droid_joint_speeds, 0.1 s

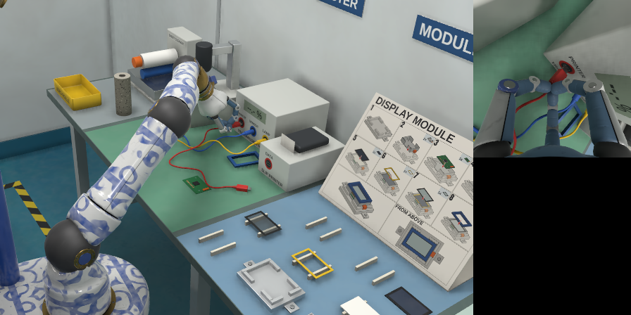R joints -10 49 56 68 107 -69 -44, 642 340 45, 58 -3 -81, 32 -91 26, 1, tips 0 -10 133, 6 3 131, -8 6 133. Torso joints 298. Base. Camera -155 -933 847, 47 72 -52, 86 -51 6

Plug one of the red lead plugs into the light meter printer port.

[-0.03, 0.05, -0.01, -0.10, -0.01, -0.01, -0.06, 1.00, 0.000, 0.000, 0.000, 0.000, 0.000, 0.000, 0.000, 0.000, 0.000, 0.000, 0.000, 0.000, 0.00]
